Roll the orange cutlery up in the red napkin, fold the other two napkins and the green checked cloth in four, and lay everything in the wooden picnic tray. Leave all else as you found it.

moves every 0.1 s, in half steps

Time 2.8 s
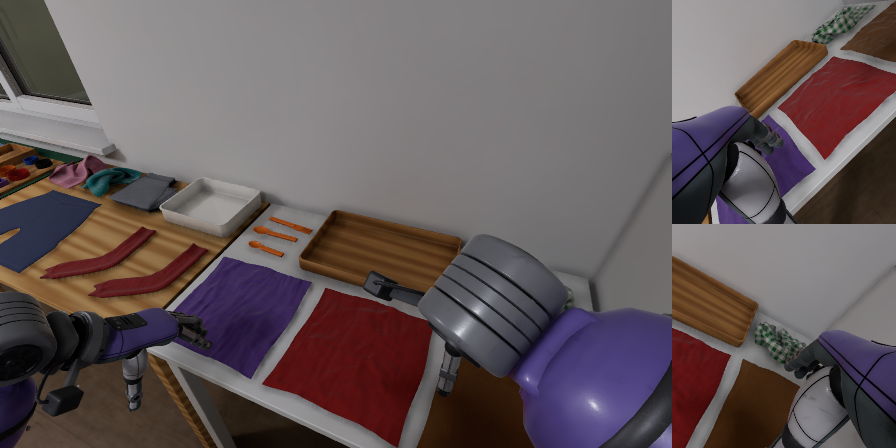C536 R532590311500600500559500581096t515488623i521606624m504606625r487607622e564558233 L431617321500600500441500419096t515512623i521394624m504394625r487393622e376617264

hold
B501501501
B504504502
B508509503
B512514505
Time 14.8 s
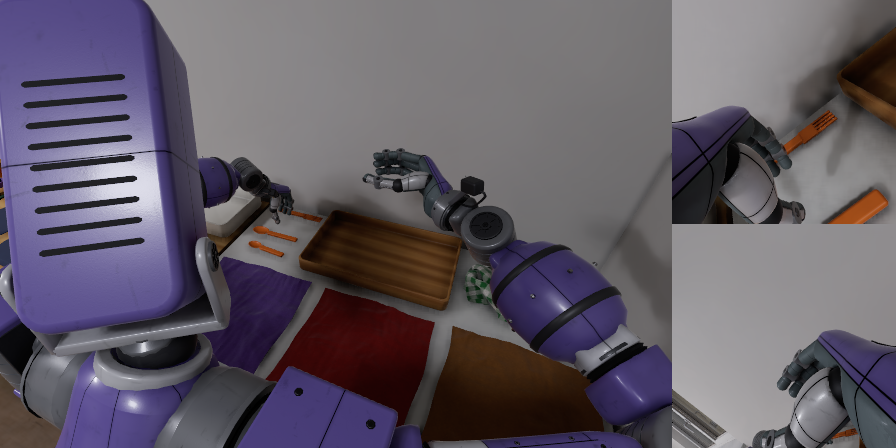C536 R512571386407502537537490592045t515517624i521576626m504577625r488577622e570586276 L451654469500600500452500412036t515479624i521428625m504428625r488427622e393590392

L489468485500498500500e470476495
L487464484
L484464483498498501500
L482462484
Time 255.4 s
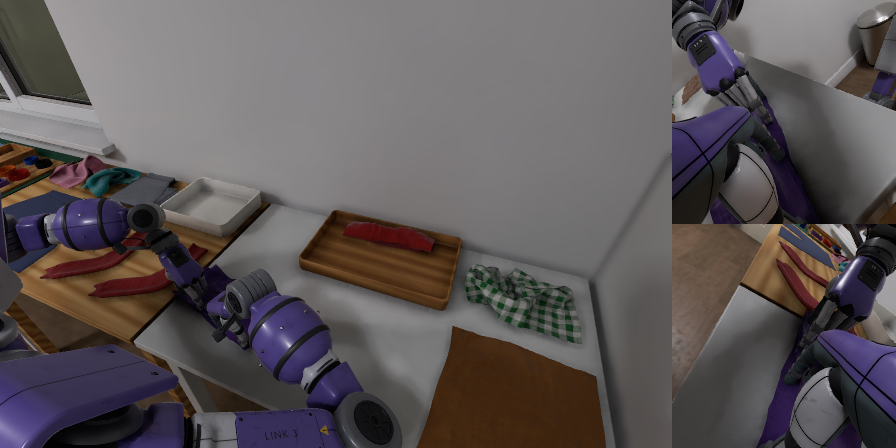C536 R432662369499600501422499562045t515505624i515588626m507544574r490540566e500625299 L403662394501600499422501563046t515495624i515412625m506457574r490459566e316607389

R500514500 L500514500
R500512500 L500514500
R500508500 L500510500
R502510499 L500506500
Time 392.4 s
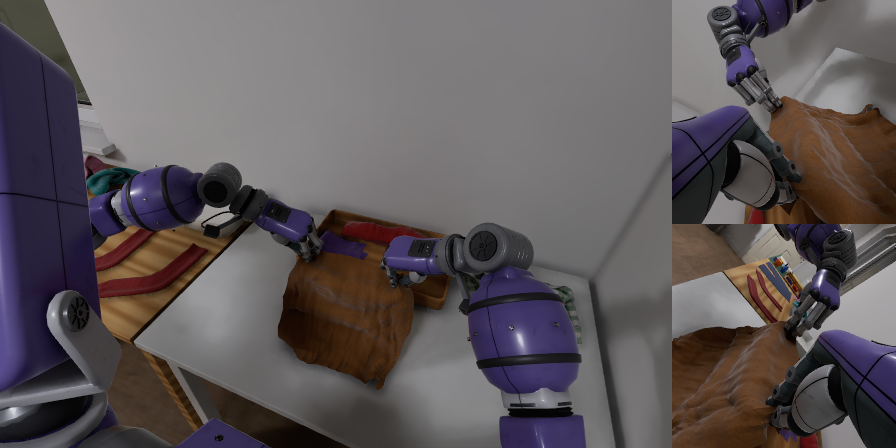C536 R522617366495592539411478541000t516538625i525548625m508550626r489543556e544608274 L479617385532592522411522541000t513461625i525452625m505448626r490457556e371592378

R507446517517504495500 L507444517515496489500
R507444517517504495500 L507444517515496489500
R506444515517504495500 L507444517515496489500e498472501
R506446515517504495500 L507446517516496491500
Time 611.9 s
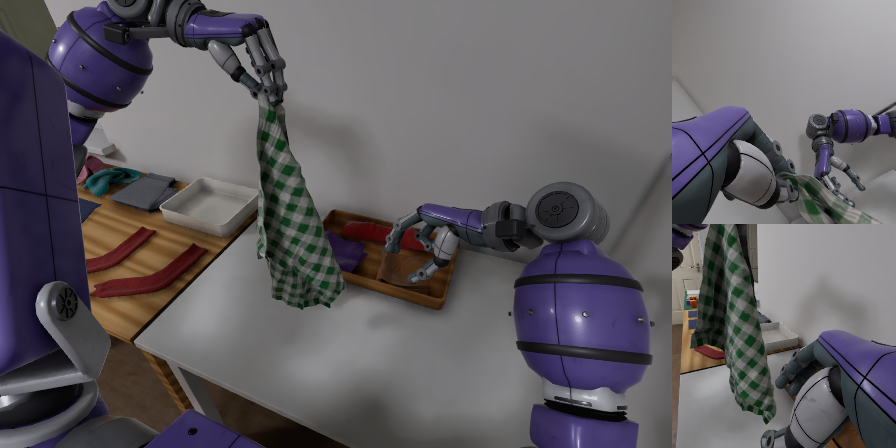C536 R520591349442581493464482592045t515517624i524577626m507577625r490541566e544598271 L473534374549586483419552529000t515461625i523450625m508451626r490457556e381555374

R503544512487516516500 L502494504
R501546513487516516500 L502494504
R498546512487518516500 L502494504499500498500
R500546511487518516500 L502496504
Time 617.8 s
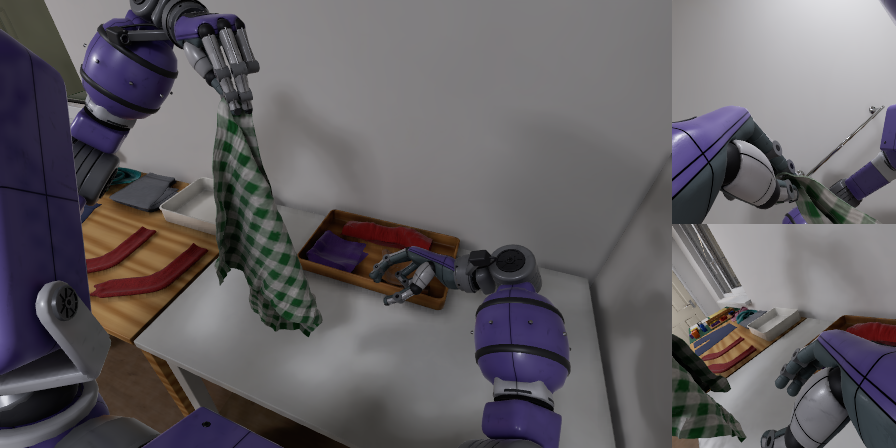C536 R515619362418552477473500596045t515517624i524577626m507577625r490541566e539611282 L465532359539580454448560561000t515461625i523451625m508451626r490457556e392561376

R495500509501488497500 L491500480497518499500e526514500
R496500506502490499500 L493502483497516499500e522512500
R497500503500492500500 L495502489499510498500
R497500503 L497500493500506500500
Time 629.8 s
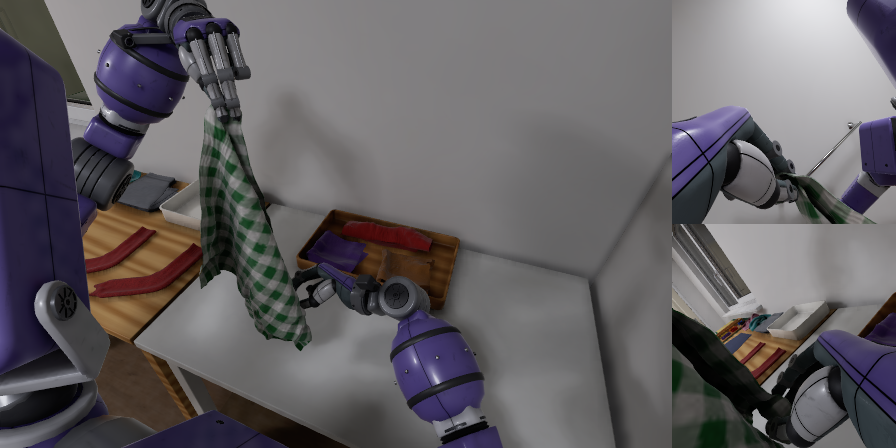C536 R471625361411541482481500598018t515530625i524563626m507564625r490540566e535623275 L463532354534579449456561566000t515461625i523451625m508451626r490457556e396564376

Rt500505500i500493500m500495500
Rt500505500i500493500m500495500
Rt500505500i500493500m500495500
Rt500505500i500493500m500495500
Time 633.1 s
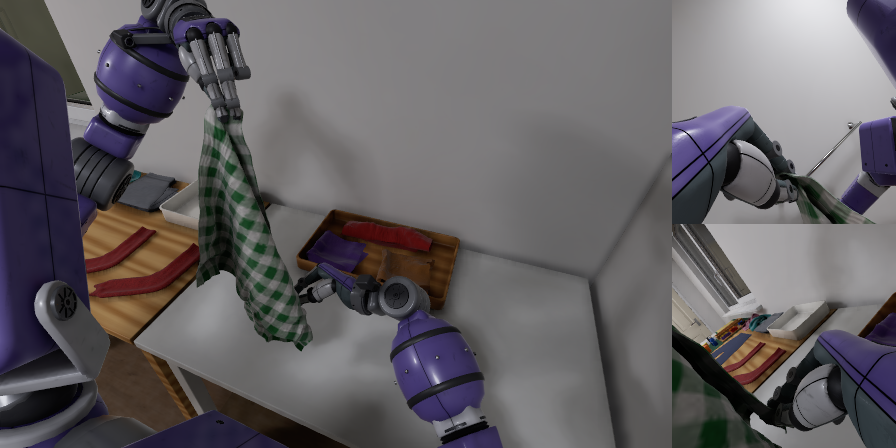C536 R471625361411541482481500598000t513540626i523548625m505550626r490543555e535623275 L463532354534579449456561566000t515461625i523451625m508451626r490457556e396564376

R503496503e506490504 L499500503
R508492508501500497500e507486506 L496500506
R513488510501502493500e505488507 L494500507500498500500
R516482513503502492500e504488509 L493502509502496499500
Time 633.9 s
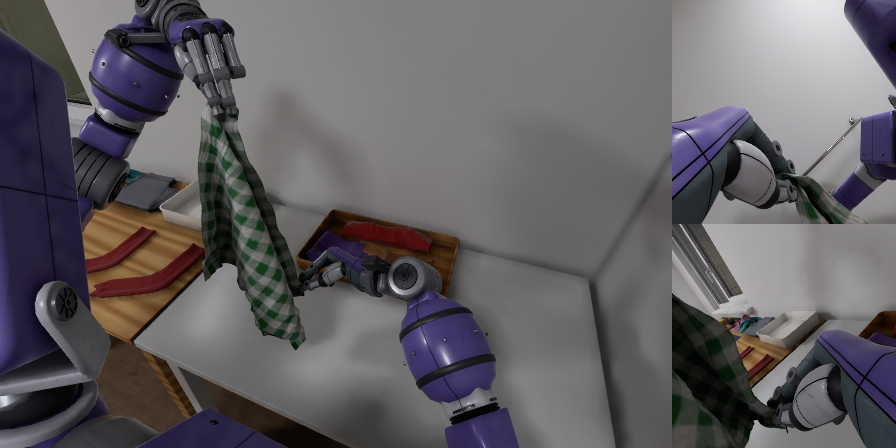C536 R477620365414549486483498599000t513540626i523548625m505550626r490543555e537618278 L461532358535580451454560565000t515461625i523451625m508451626r490457556e394564376

R522478517502502490500 L491502515503496501500
R523478514504504490500 L491504515503496501500
R525474513506504489500 L490506517503496501500
R526472511505504487500 L489510520501496502500
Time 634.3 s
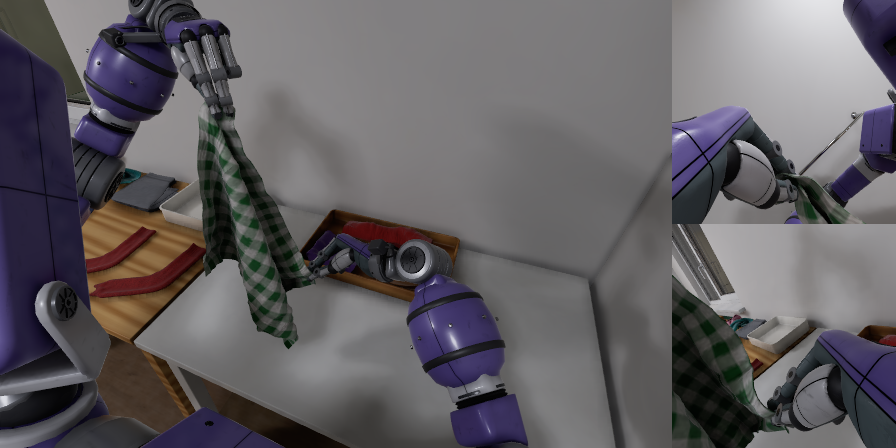C536 R483615369418557490485496599000t513540626i523548625m505550626r490543555e538614281 L459533362536581453451559565000t515461625i523451625m508451626r490457556e392564376

R528468510505506485500 L490512522503494501500
R533464506506506482500 L490516524503494503500
R534462503506506482500 L489518526503494503500
R536462502506506482500 L490518528503494503500
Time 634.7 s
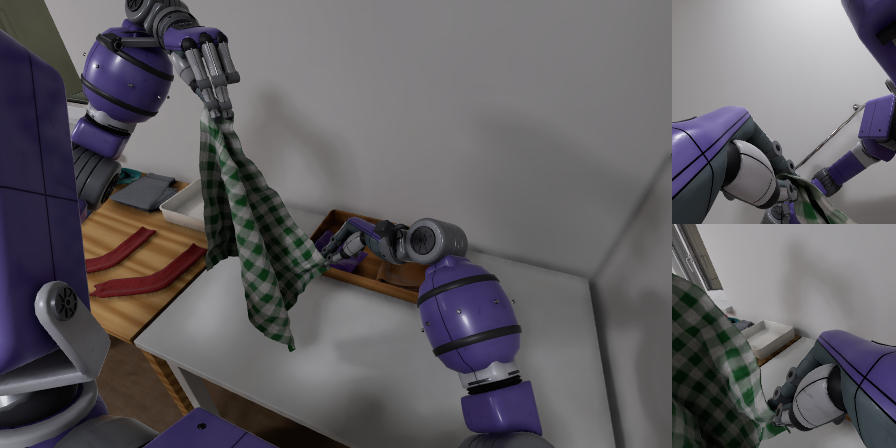C536 R490608371425566496489494599000t513540626i523548625m505550626r490543555e540608281 L456537367536582456447557563000t515461625i523451625m508451626r490457556e389565377

R535462501506508482500 L488518529503494503500
R535460501506508482500 L487520527503494503500
R533462501506506482500 L489520526503494501500
R534460503505506481500 L490520528503494503500
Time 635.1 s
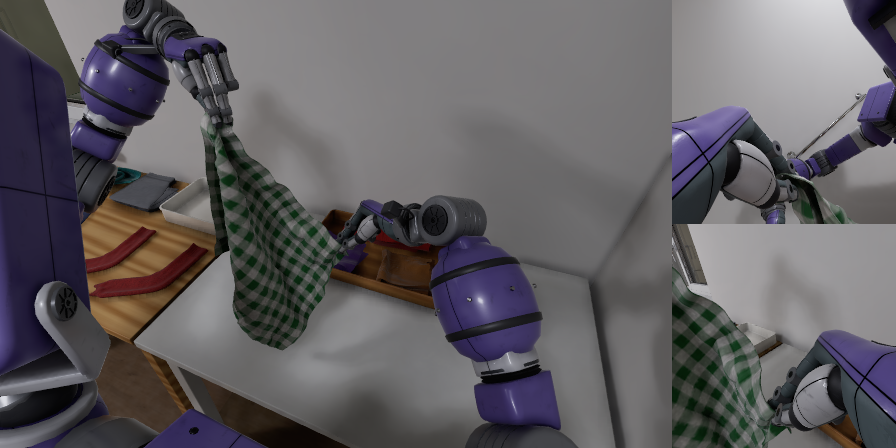C536 R498599371435576502493491599000t513540625i523548625m505550625r490543555e541602281 L454541373537584460444555562000t515461625i523451625m508451626r490457556e387567378

R534462503505508481500 L488520529502494504500
R534462503506508482500 L487518527503494503500
R536462502504508483500 L490518528503494503500
R534462503503508481500 L490520528503494503500
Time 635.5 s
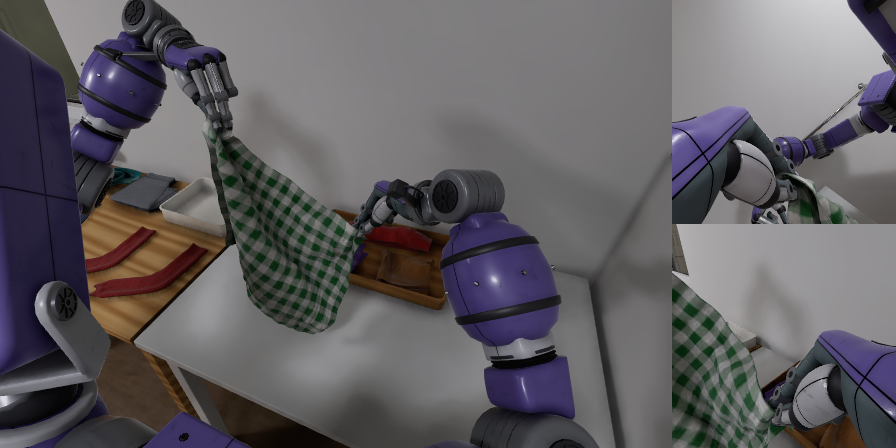C536 R506591372446584508498488599000t513540625i523548625m505550625r490543555e542596282 L452545379537585463440552561000t515461625i523451625m508451626r490457556e385568378

R533464501505508481500 L490524528503494503500
R530468500505508481500e503470501 L492526527503494503500
R530474498503508481500e503472497 L494528526503492503500
R528480499503508481500 L495532528505492502500
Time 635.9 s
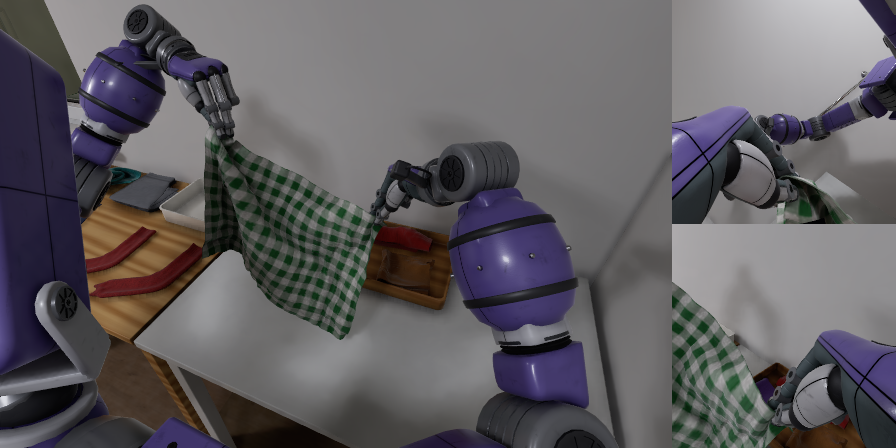C536 R513585372459590514502486599000t513540625i523548625m505550625r490543555e543590283 L450551386537587467436549559000t515460625i523451625m508451626r490457556e383570379

R525484498503510481500 L495536528504492500500e480514504
R523488497502510480500 L497542529504492500500
R522490495502510480500 L499544529505492502500t502479492
R522492495501510482500 L499544529507492501500
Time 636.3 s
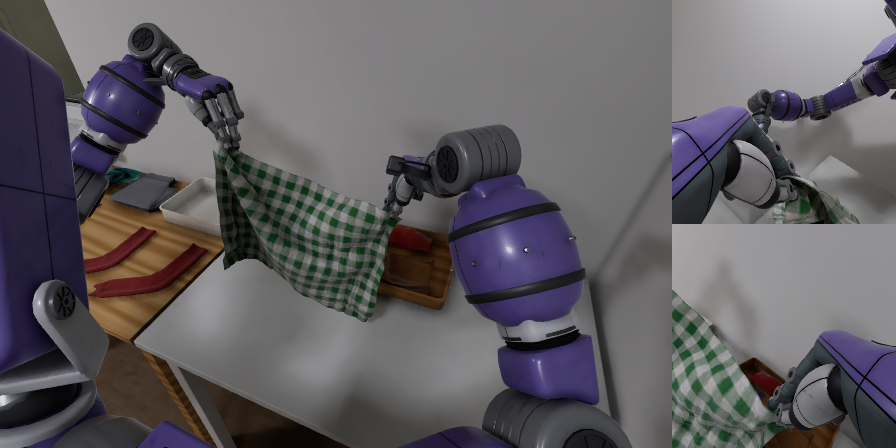C536 R519582372474595518507483598000t513540625i523548625m505550625r490543555e543586282 L449560392538588472432547556000t515460625i523451625m508451626r490457556e379574380

R523492497501510482500 L498542527507492501500
R523492497500510480500 L498542527505492502500
R520492496500510480500 L499542529505492502500
R520492496501510482500 L499542529505492502500
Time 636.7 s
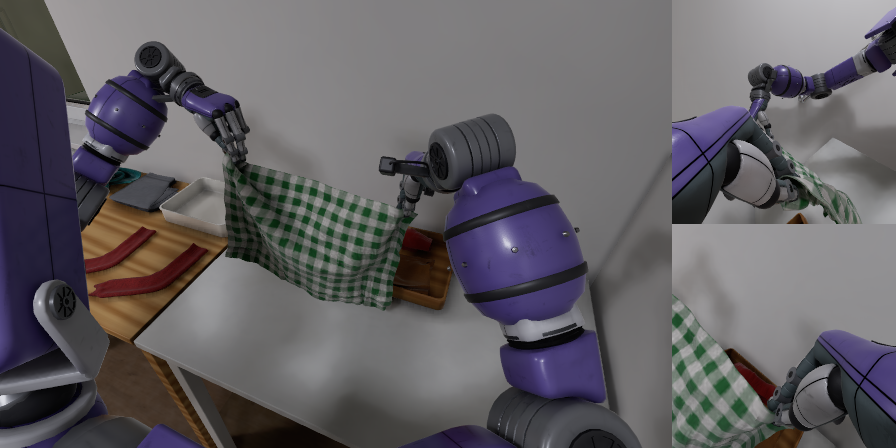C536 R524581371489597520512482598000t513540625i523548625m505550625r490543555e543584281 L449569398538590479428544554000t515460625i523451625m508451626r490457556e377578380

R521492498501510482500 L498540527505492502500
R518492497500508485500 L499532522504494500500
R514496496501506487500 L499526518504496500500
R510498498501504491500 L500518511
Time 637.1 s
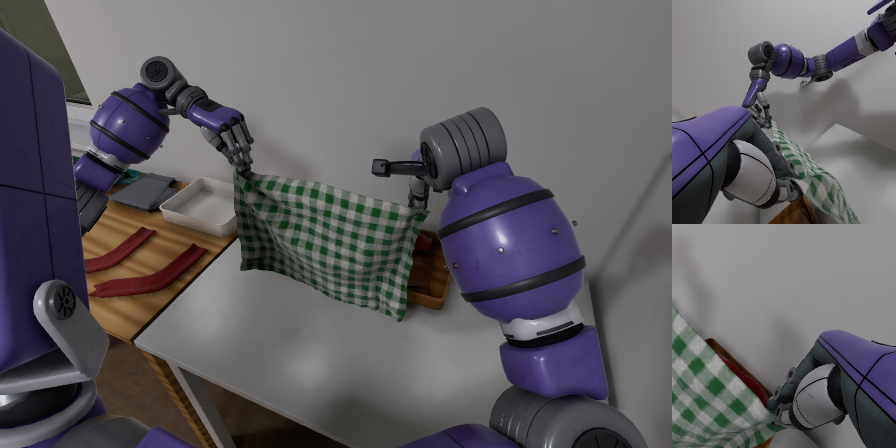C536 R529579370501598521515479597000t513540625i523548625m505549625r490543555e543583281 L449576404539591483426541552000t515460625i523451625m508451626r490457556e375582380

R506498500500504496500 L500512506501498502500
L500506504
hold
hold
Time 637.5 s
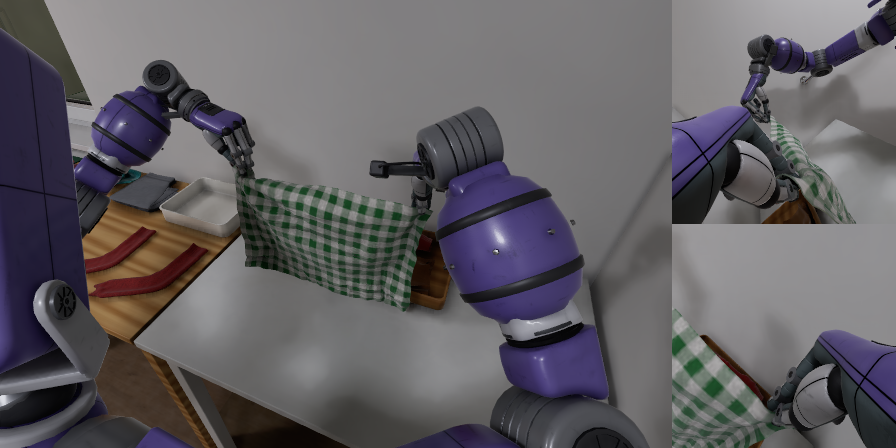C536 R529579370504598521517479596000t513540625i523548625m505549625r490543555e543582281 L449578405538591484425541552000t515460625i523451625m508451626r490457556e375582380

hold
hold
hold
hold
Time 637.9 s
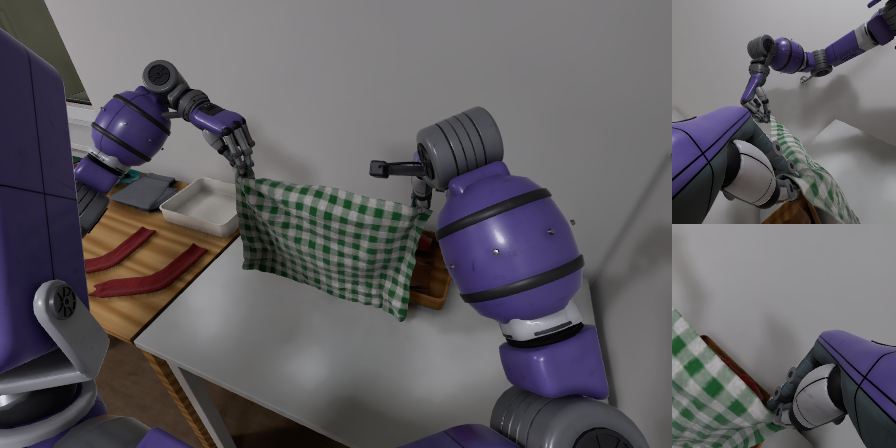C536 R529579370503598521517479596000t513540625i523548625m505549625r490543555e543582281 L449578405538591484425541552000t515460625i523451625m508451626r490457556e375582380

hold
hold
hold
hold
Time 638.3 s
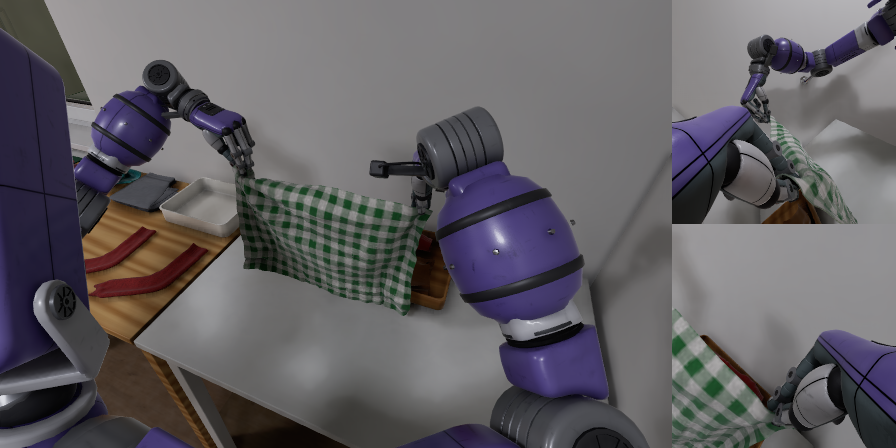C536 R529579370503598521517479596000t513540625i523548625m505549625r490543555e543582281 L449578405538591484425541552000t515460625i523451625m508451626r490457556e375582380

hold
hold
hold
hold
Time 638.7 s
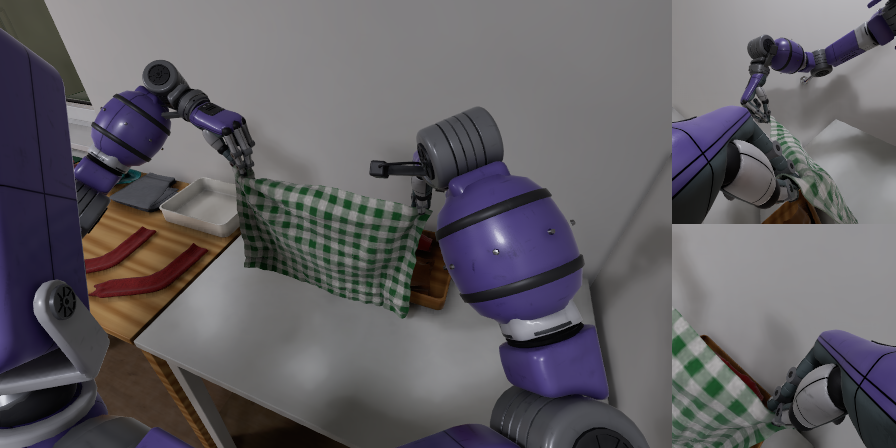C536 R529579370503598521517479596000t513540625i523548625m505549625r490543555e543582281 L449578405538591484425541552000t515460625i523451625m508451626r490457556e375582380

hold
hold
R501502502 L501502502
R502504504 L502504504502498499500
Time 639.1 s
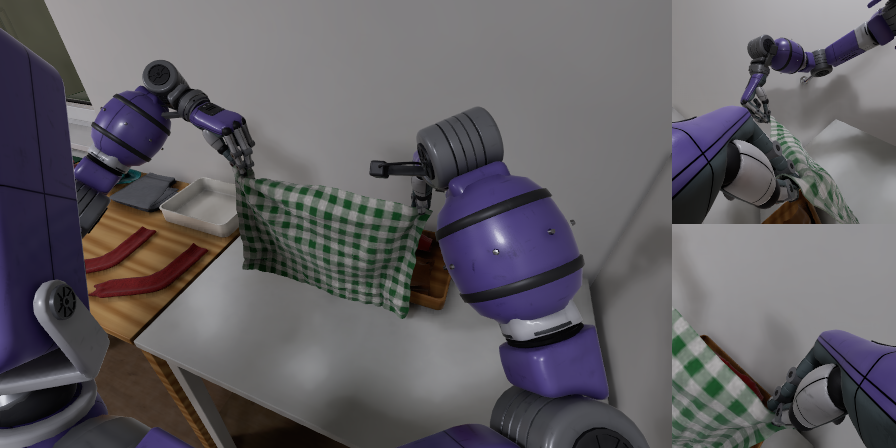C536 R529579371503598521517479596000t513540625i523548625m505549625r490543555e543582281 L449578405538591484425541552000t515460625i523451625m508451626r490457556e375582380

R504508505 L503508507e493498499
R505512507 L502512510503498501500
R506516510 L504516514504498500500
R508518514 L507518517506496500500
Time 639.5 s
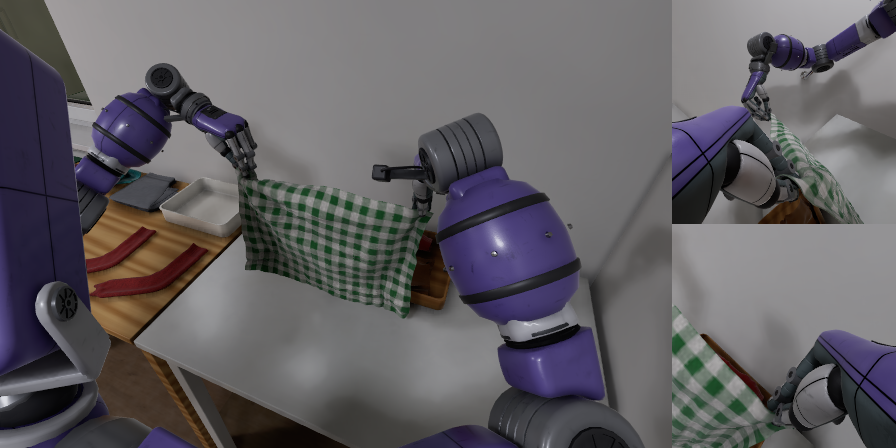C536 R530581372503598521517479596000t513540625i523548625m505549625r490543555e543584281 L449580406538591486424540552000t515460625i523451625m508451626r490457556e375582380

R508520514 L508522518507496501500
R508522514 L508522518505496502500
R508520514 L508522518505496502500
R508520514 L506522519506496500500
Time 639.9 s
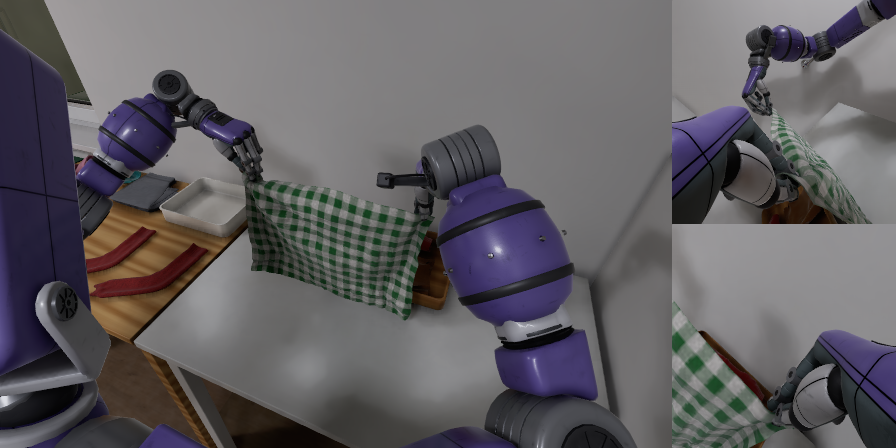C536 R532586375503598521517479596000t513540625i523548625m505549625r490543555e543586282 L451585411538592492422536551000t515460625i523451625m508451626r490457556e376583381

R506522510 L504524516506496500500
R504524505 L502524510505498502500
R500526496500498500500 L499524498505498502500
R495530489 L496528491
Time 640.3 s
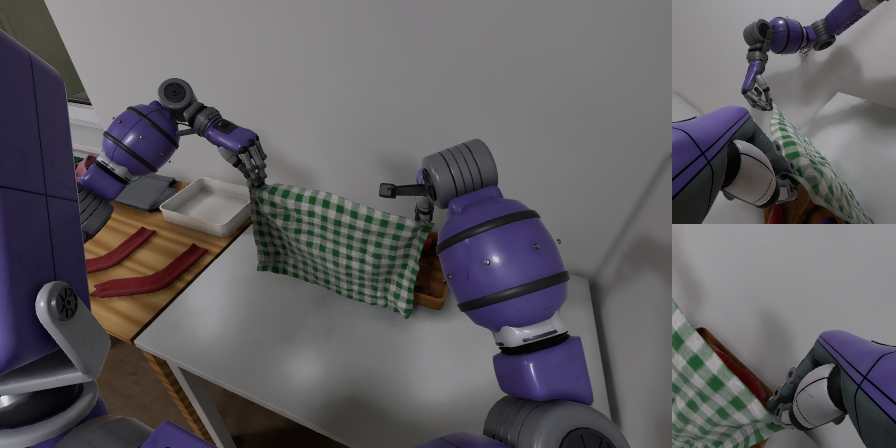C536 R533591376503598521516479596000t513540625i523549625m505549625r490543555e543588281 L452591413537593496421534551000t515460625i523451625m508451626r490457556e375586381

R492530482500498500500e507508469 L491530484503500501500
R491530478500498500500e507506465 L491532478501500502500
R489530474500498500500 L489530474501500502500
R488532472500496500500 L488530472501500502500
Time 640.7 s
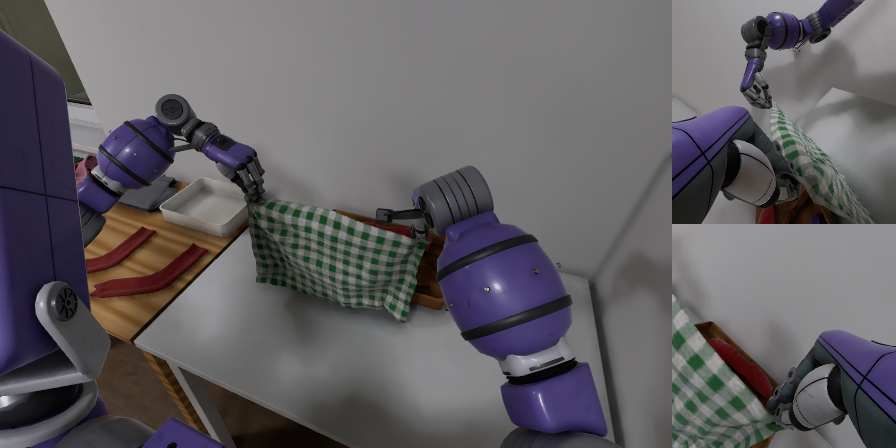C536 R531598372503598521515479597000t513540625i523549625m505549625r490543555e544590274 L450597409536593498420532551000t515460625i523451625m508451626r490457556e368592380

R488532472 L488532470501500502500
R488532472498498501500 L487532473501500502500
R487530473496498502500 L487532473499500503500
R487530473496496500500 L488530472499502503500e470512491
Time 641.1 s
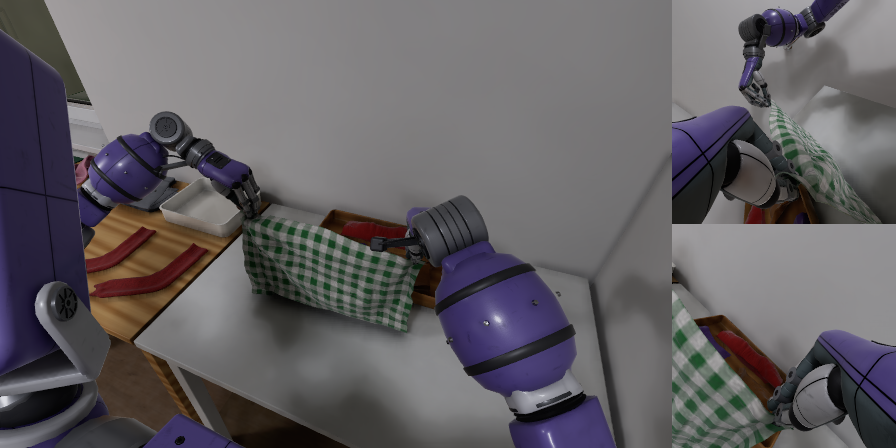C536 R528605366503598520513480597000t513540625i523548625m505549625r490543555e545592267 L447604403535594499420531551000t515460625i523450625m508451626r490457556e361597378

R488532472 L488530472499502503500
R488532472496498502500 L487530473499500503500
R488532472496498502500 L486532471499500503500
R488530472496496500500 L488532472499502503500
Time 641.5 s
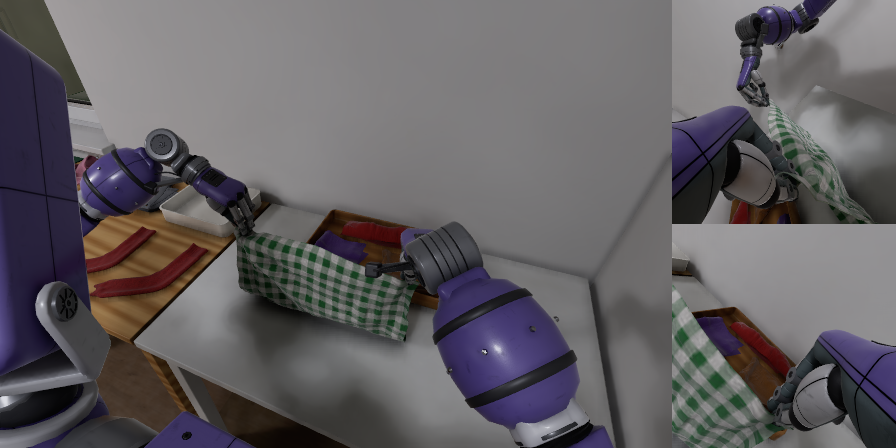C536 R526611360502598518511482598000t513540625i523548625m505549625r490543555e545592260 L445610398533594498419530551000t515460625i523450625m508451626r490457556e355600375

R488530472496496500500 L488530472499502503500
R487530473496498502500 L488530472499500503500
R488530472496498502500 L487530473499500503500
R489528474494496500500 L487528473499502503500
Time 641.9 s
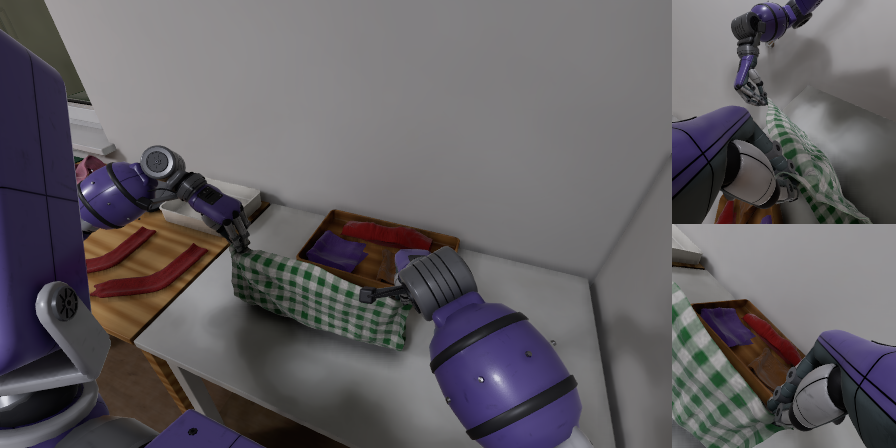C536 R523618354501599515509485598000t513540625i523548625m505550625r490543555e545592253 L442618391531595497419528552000t515460625i523450625m508451626r490457556e350603373

R489528474494496500500 L487526475498502505500
R488524477494496500500 L490524476
R488524477494496500500 L491524478498500505500
R490524476492496501500 L491524478498502505500
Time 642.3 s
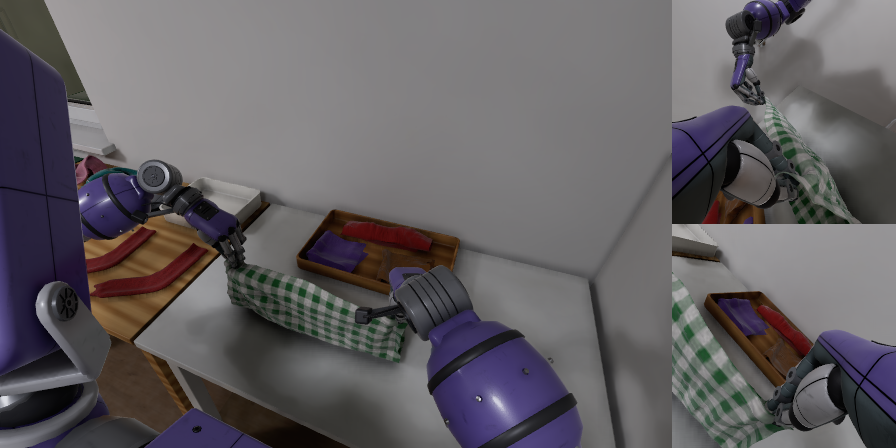C536 R520624348501599510506490599000t513540625i523548625m505550625r490543555e544591249 L439623385528596496418526552000t515460625i523450625m508451626r490457556e346605370

R491522478492498501500 L491522478497502503500
R491520478494498500500 L491520480497502503500
R490516480494496500500 L491518484497502503500
R493514483 L494514485497500503500e490496496
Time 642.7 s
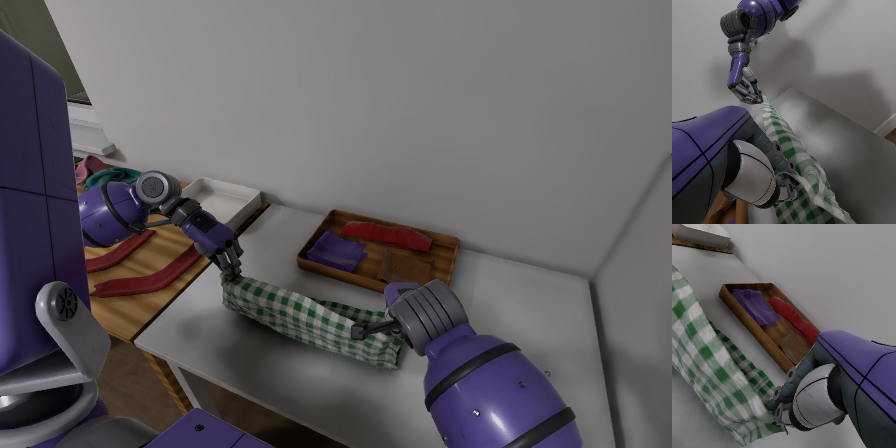C536 R518628344500600506504494600000t513540625i523548625m505550625r490543555e544591247 L437627381526596494419525552000t515460625i523450625m508451626r490457556e344607369

R496510491496498500500 L496510491499500503500
R498506494 L498506494
hold
L499500498498500501500
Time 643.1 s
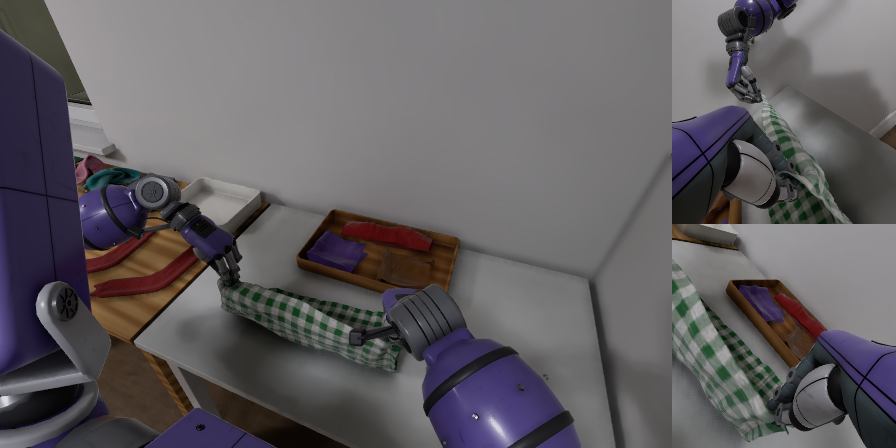C536 R517630342500600503503497600000t513540625i523548625m505550625r490543555e544591246 L437629380524597493418524552000t515460625i523450625m508451626r490457556e342606368

hold
hold
R501502502 L499502503
R502504506 L500504504
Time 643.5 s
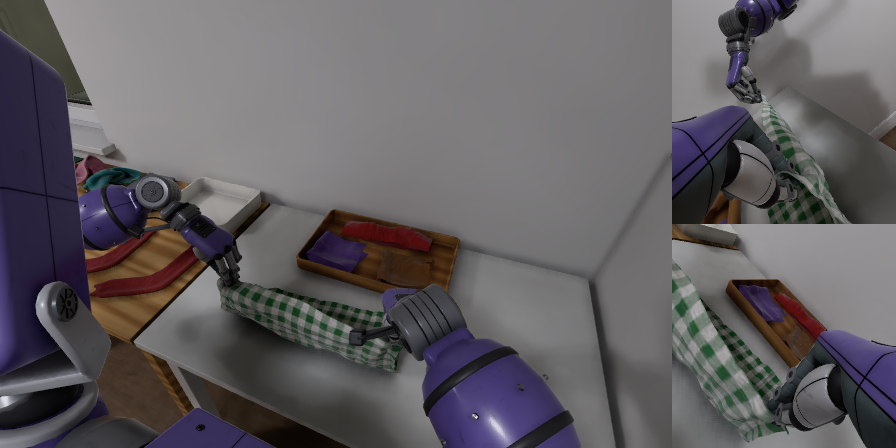C536 R518630342500600503503497600000t513540625i523548625m505550625r490543555e544591246 L436629379524597493418524552000t515460625i523450625m508451626r490457556e342606368

R504508514497502499500 L501506508499500503500
R507510521496502500500 L503510512497500503500
R507512527494502500500 L504514516497498503500
R509516533494502500500 L503516518495498504500
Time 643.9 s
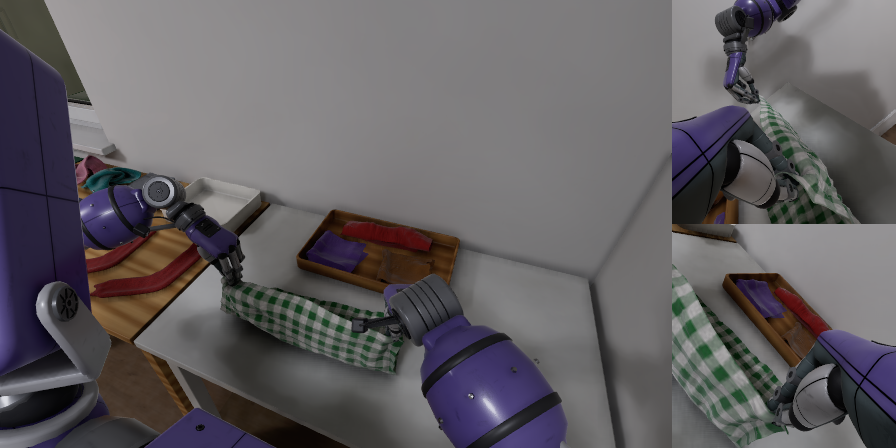C536 R519632347500600500504500600000t513540625i523548625m505550625r490543555e544594252 L437632382522597491417524551000t515460625i523450625m508451626r490457556e344607369

R510518535496504500500e503514538 L504518520496498506500
R511520537496504500500 L505520522496498506500
R510520535494504500500 L506522524495498504500
R509522533494504500500 L506524524495498504500
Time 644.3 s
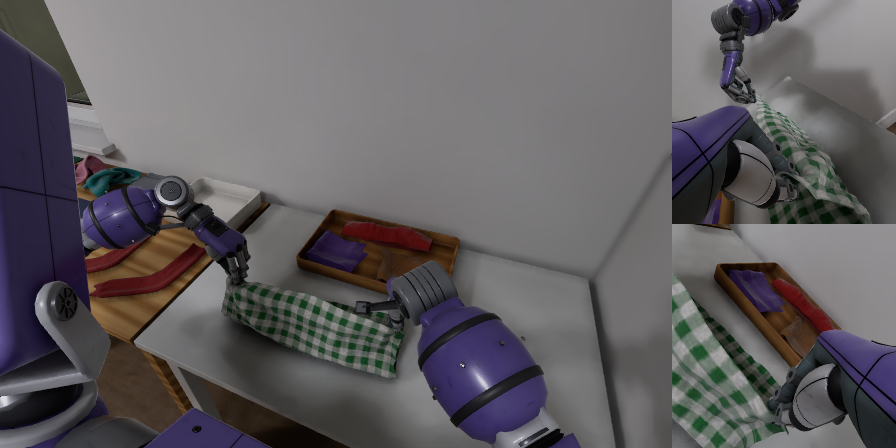C536 R521637354499600495507505600000t513540625i523549625m505550625r490543555e545597261 L438636387519597487416523549000t515460625i523450625m508451627r490457556e348608371

R509524533494502500500 L506524524495498504500
R509524533494502500500 L506524524497498503500
R511524532493504499500 L506526526497498503500
R511524532495504498500 L506528526495498504500
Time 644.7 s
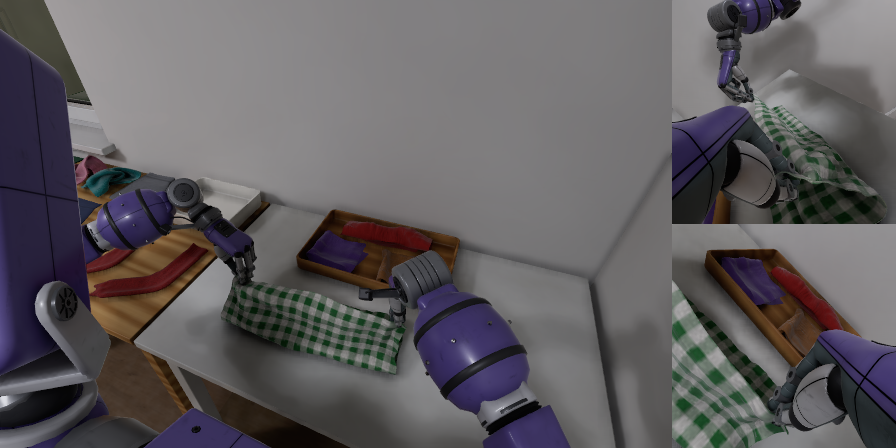C536 R523642361499600490509510599000t513540625i523549625m505550625r490543555e544601269 L439642392516597484414522547000t515460625i523450625m508451627r490457556e353610372

R509524531496504500500 L507526523495498504500
R508526529494502500500 L507526523495498504500
R509524527496502500500 L507524521498498505500
R507524523496504500500 L504524520498498505500
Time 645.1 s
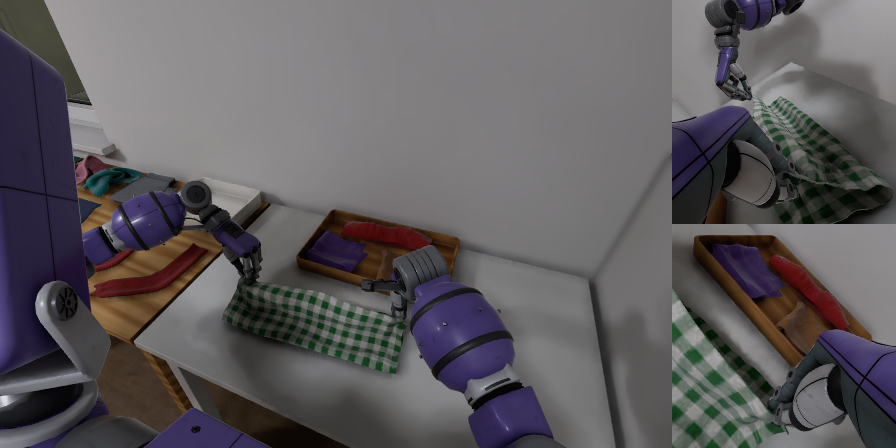C536 R525647367499599486511514598000t513540625i523549625m505550625r490543555e542604277 L441647397513597482413520545000t515460625i523450625m508451627r490457556e358612373

R506522519 L504522516497498503500
R506522519498502501500 L504522514497498503500
R505522517498502501500 L503522512497500503500
R504522516496502500500 L504522514498500505500
